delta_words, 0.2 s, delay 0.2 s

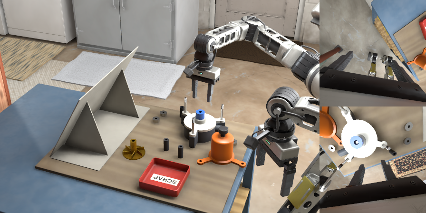R 143 831 1421, -1 100 0, -86 -1 51, 48. L 268 730 856, 0 100 0, -31 0 95, 110. Base. Camera 963, -1 52 85, 100 1 0

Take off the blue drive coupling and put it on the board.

R left 8 up 17 near 67 cw 13 tipright 1 L up 1 B500500500
